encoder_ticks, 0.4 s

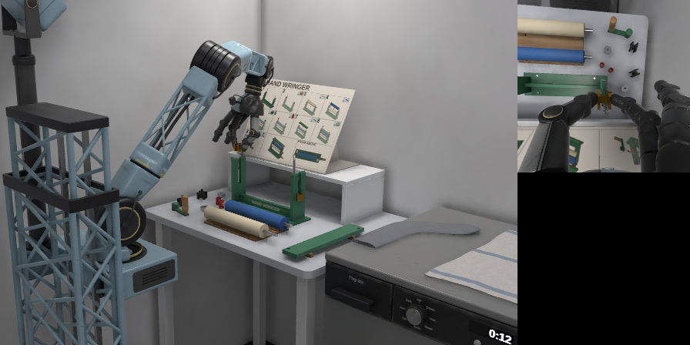R joints 15 37 47 75 -16 92 -59, 705 178 218, -29 5 -96, 2 100 5, 18, tips 0 -21 176, 30 95 176, 0 20 178, -30 96 176. Torso joints 289. Camera -938 -1503 754, 69 67 -26, 70 -72 0
2224,2468,2588,2901,1869,3098,1377,18,0,-21,176,30,95,176,0,20,178,-30,96,176,289

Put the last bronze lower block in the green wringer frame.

2227,2479,2581,2935,1863,3054,1377,3,0,-12,172,30,94,177,0,6,173,-30,96,175,289
